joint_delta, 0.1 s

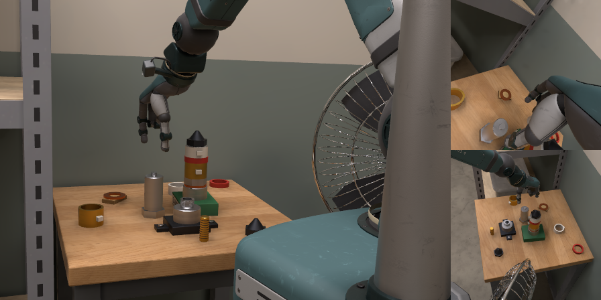R joints -2 26 102 14 0, 658 33 148, 1 0 -100, 100 3 1, 48, tips 15 4 125, 16 89 126, 6 44 74. Torso joints 625. Camera -292 488 334, 82 -54 -19, -54 -84 5

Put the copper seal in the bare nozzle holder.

R487589394509502503t500498500i500503500m500500500
